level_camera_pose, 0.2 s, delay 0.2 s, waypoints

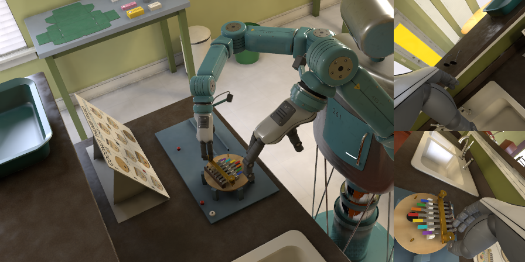R -85 1002 962, -1 100 0, -14 -1 -99, 28, tips 15 25 124, 24 68 125, 6 68 125. L 74 612 552, 0 100 0, 89 0 45, 96, tips 15 12 123, 21 -106 124, 4 -106 125. Base. Camera 1137, -9 68 73, 99 13 0
R479750491499600500486499401028t500500500i500500500m500500500 L518653388500600500589500545096t500500500i500500500m500500500 B500500500

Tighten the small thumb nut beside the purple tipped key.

R478754491499600500485500401028 B500499500
